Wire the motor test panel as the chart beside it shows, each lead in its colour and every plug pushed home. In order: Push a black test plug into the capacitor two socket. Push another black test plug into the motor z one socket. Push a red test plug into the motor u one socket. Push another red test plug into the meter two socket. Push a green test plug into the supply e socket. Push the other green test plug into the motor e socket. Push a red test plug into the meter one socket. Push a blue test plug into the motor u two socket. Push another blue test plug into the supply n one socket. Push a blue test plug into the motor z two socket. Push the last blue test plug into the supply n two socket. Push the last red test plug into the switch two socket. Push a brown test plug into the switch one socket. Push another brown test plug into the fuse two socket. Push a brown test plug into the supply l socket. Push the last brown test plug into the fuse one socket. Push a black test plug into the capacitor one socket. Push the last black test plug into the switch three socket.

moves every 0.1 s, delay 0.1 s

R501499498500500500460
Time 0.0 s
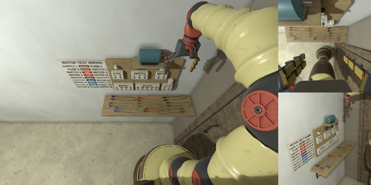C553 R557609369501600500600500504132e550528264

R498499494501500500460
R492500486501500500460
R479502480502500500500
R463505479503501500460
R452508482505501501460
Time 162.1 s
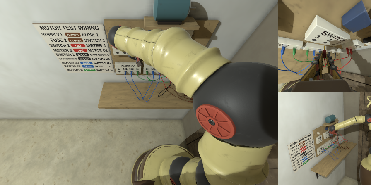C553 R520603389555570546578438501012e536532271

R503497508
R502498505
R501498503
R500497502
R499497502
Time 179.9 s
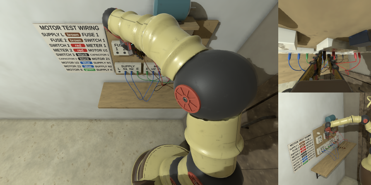C554 R507599396545579541587450502021e531534277

R504493461506509508500
R515504457507512510500
R523516460507513511500
R529525465506514512500
R531526468506514512500
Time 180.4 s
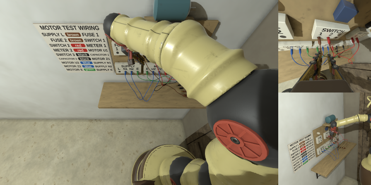C553 R513602378540581543592465481021e543530260

R531525470506515512500
R532524471506515512500
R533524473506514512500
R535524476506514512500
R535523478506515512500
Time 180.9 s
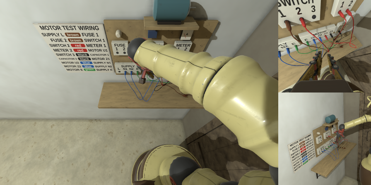C553 R529616364533584543588489455021e553531242

R535523479505515511500
R536522480505514511500
R537522482505514512500
R537521483505515512500
R537521484505515511500
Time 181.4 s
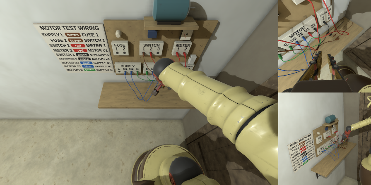C553 R547628355526586544574512434021e554535228

R537522486505515511500
R538521487505515512500
R538520489504515512500
R537520491504515511500
R535521493504515511500
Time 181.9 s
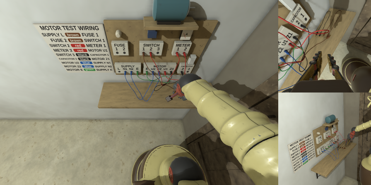C553 R565640349519587545549532419021e546537223

R534521494503515511500
R533520497503515511500
R532520500503516511500
R530520504503516512500
R528520507502515512500
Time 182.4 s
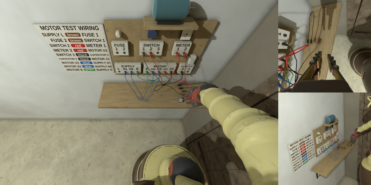C553 R582652348512588546518544412021e542536235

R525520513502515511500
R521519518502515511500
R516520525502515512500
R510520532502514511500
R502521536502512509500
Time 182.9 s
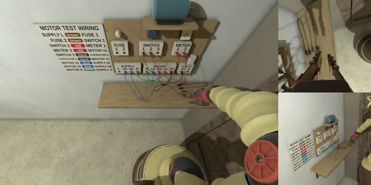C553 R593662357505589546484546413021e551537255

R496520536502510508500
R493515527501507505500
R493509517501504503500
R494503508
hold
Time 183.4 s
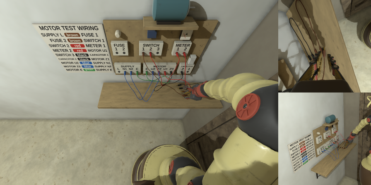C554 R591671371502588547467545417021e557540268

hold
hold
hold
hold
hold
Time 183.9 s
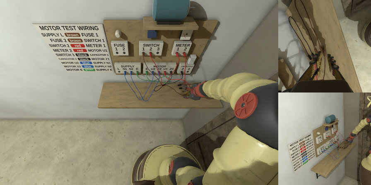C553 R591671372502588547468545417021e557540268

R499498499
hold
hold
hold
R498502502
R497507505
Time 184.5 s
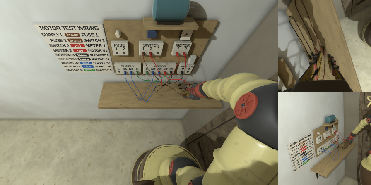C553 R590671372502588547468545417021e557540269

R496510508501499500500
R497511508
R498510505
R499508503
R499506501500500500500
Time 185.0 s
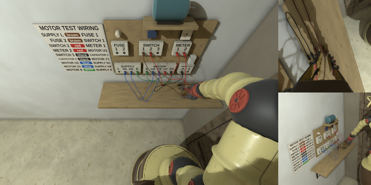C553 R589677375502588548468546417021e558543273

R500504500
R500502500
hold
hold
R500500500500500500480
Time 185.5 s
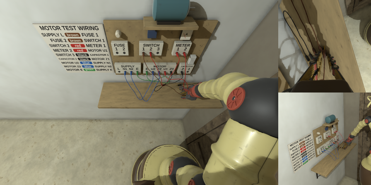C553 R589679376502588548468546417021e559544275

hold
hold
hold
R500500499
hold
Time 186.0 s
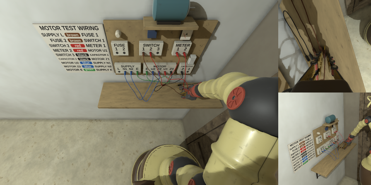C553 R589679376502588548468546417013e559544275

hold
hold
hold
hold
hold
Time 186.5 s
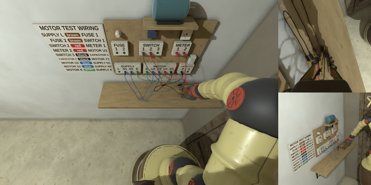C553 R589679376502588548468546417012e559544275

R499492491500499500500
R498483481500497499500
R494472468500493496500
R489467459500489494500
R481466459499486493500
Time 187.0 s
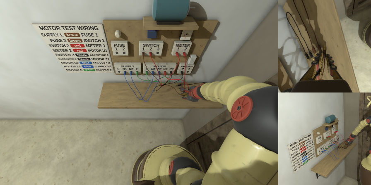C553 R587671367502588548476547415012e553540259

R474467464498484492500
R470465474498483491500
R468462482498482491500
R465459489498481491500
R464457494499481491500
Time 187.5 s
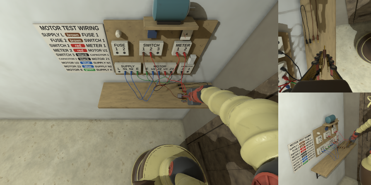C553 R573653353502588548508547412012e544535235

R463455499499482492500
R463454503499482492500
R463454506499482492500
R463454509499482492500
R462454510499482492500
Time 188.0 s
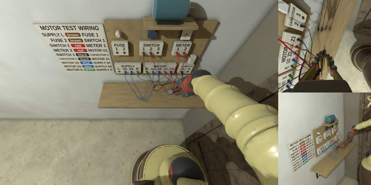C553 R554631354502588547542542420012e548534223

R462455512499482492500
R460458513500482492500
R458460514500482492500
R456464514500482492500
R455467516500481492500
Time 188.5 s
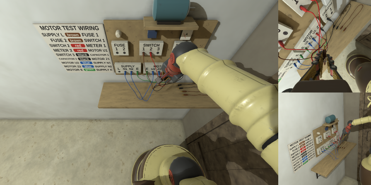C553 R534610360502589546571532437012e554532228

R454473517500481492500
R452477518500481492500
R450482518500482492500
R449487519500482492500
R449493520500482492500
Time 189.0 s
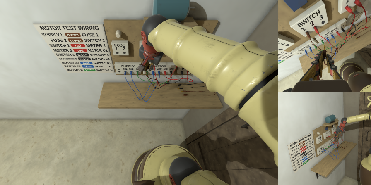C553 R509598370501589546591518463012e551529245

R449498520500482492500
R450503522500483492500
R455506523500484493500
R465509524501486495500
R476508523501489497500
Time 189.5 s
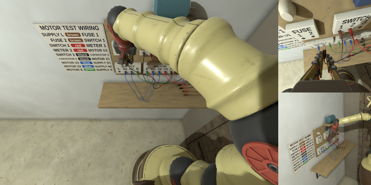C553 R484600381501589545600503491012e540530264

R487506519501493498500
R495503513501496499500
R499501506
R501499501
hold
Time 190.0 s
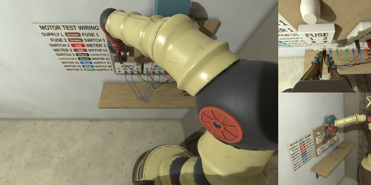C554 R478603388500589545600500501012e536531269

hold
hold
hold
R502498499
R503498498
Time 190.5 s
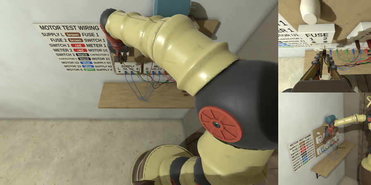C553 R478603389500589546600500501012e536531269

hold
hold
hold
hold
hold
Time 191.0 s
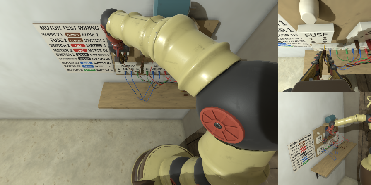C553 R478603388500589546600500501012e536531269

hold
R503498505500499499500
R504498510500497499500
R503499510
R502499506
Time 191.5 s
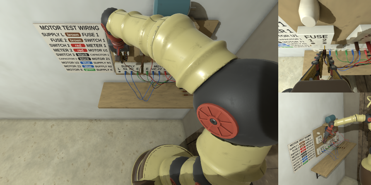C553 R479603391499589545600499503012e535531272

R501497503
R501496502501500500500
R501495503
R501494501
R501492501
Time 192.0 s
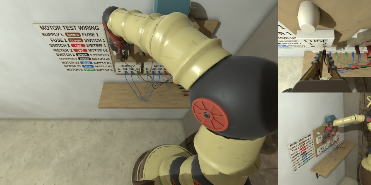C553 R479603393500589545600499503012e535532273

R501491502
R501491502
R501492503
R501493504
R501495506
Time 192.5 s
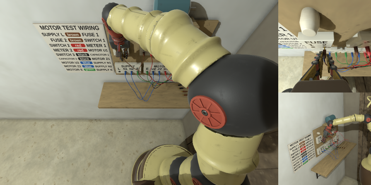C553 R479601394500589545600499503012e534532274

R501496507
R501497509
R501497510
R501497509
hold
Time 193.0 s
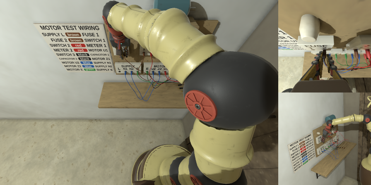C553 R479601397500590544600499503012e533532277

hold
R501498504
R501498501
hold
R501498501
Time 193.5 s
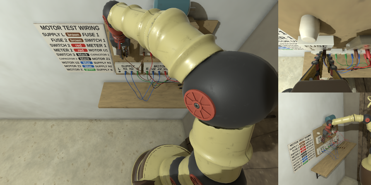C553 R479601397500589545600499503012e534532276

hold
hold
R501498501501500500515
R501498501501500500509
hold
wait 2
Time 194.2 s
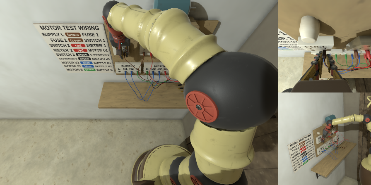C553 R479601397500589545600499503020e534532275

hold
R501494494
R502489490500499500500
R507484481499496499504
R516481469498493497500
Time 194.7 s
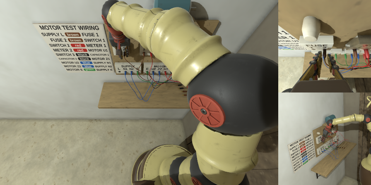C554 R480597393499589545600498506021e536531271

R527485462497490496500
R536492460496487495500
R542501463495485495500
R546507467494484494500
R548509471494484494500
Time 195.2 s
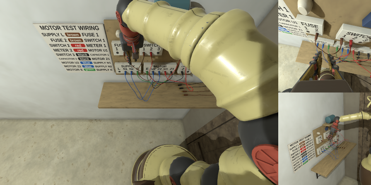C553 R497595375497592539595491529022e547528254

R549510473495485495500
R551509475495486496500
R553509478495486496500
R554510482496486496500
R555511485496487496500
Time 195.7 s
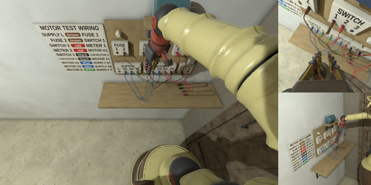C553 R523601363493595531583488554025e551529240

R556510488496488496500
R556509492496489496500
R557510495497489496500
R557510497497489497500
R557511499497490497500
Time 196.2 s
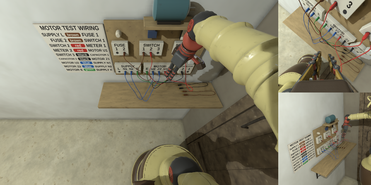C553 R550606360492597524569488571025e548529239

R557512502498490497500
R556515504498490497500
R554518506497489497500
R551522509497488497500
R548527513497487498500
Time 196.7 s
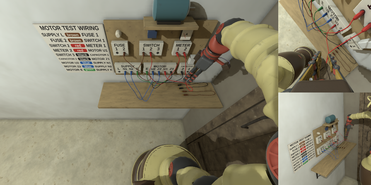C553 R577615362490598517553490584025e550529253

R544532516497486498500
R539536518497486498500
R533540520497485498500
R527542523498485498500
R520545525498485499500
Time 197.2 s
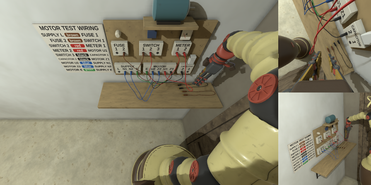C553 R596634372488599509530495595025e561533275

R515546526498486499500
R510548526498486499500
R506548526499487500500
R502548522499488500500
R500545517499490500500
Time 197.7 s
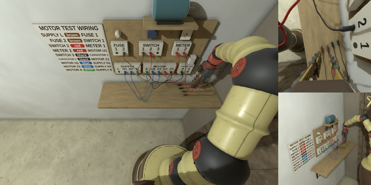C554 R601659385486599501506499600025e570544297

R499537511500492500500
R498526506500495500500
R498515502
hold
hold
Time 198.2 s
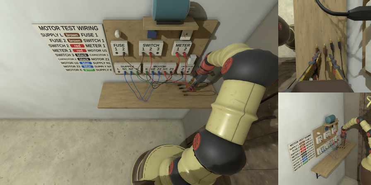C554 R600671388486599499498501600025e573550305

hold
hold
R499499499
R498499499
hold
R498498499
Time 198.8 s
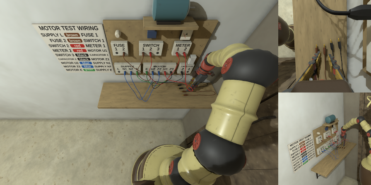C554 R600671388486599499498500600025e573550305

hold
hold
R498503499500499500500
R497508499
R497513499501499500500
R497513498501499500500
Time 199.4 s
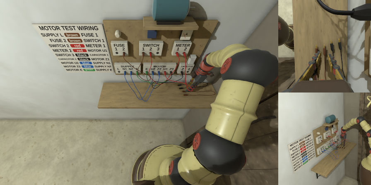C554 R599674388486599499497500600025e573551306

R497512498
R497510498
R498507499
R499504499
hold
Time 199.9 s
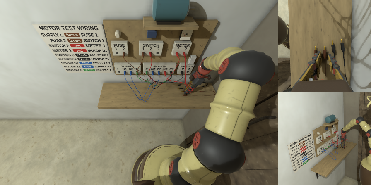C554 R599680388486599500496500600025e573553308

hold
hold
R500501500500500500475
hold
hold
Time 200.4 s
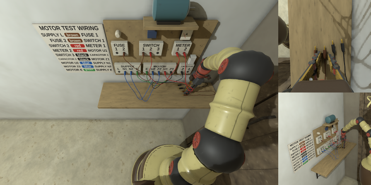C553 R599680388486599499496500600025e574553308

hold
hold
R499501500
hold
hold
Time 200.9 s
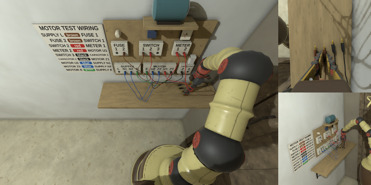C554 R599680388486599499496500600013e573553308

R499500499
hold
hold
hold
R500492491501501500500
